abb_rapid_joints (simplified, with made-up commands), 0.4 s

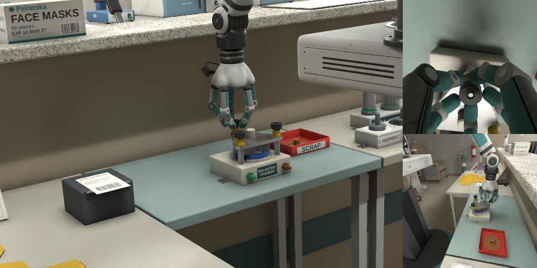R joints -2 51 96 0 34 139, 616 16 123, 0 0 -100, -74 -68 0, 30, tips 0 -24 147, 19 -14 145, 18 15 146, -12 19 147, -22 -2 146. Torso joints 799. Base. Camera -678 972 532, 81 -53 -26, -56 -82 -6
MoveAbsJ [-1.5,50.6,95.5,0.2,34.0,138.8], v10, fine, tool0;
g_MoveTo 30.0;
Set_thumb [0.0,-23.7,146.6];
Set_index [18.9,-13.6,145.3];
Set_middle [17.9,14.5,146.4];
Set_ring [-12.1,18.7,146.5];
Set_little [-22.3,-1.8,146.2];
Set_torso [798.6];
Set_base [0.0,0.0,0.0];

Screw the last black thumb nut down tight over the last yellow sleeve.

MoveAbsJ [-1.5,49.3,96.1,0.2,34.8,138.8], v30, fine, tool0;
g_MoveTo 59.7;
Set_thumb [0.0,-38.4,146.6];
Set_index [35.9,-11.9,146.5];
Set_middle [22.5,30.2,146.2];
Set_ring [-22.1,31.1,146.9];
Set_little [-36.7,-10.9,146.2];
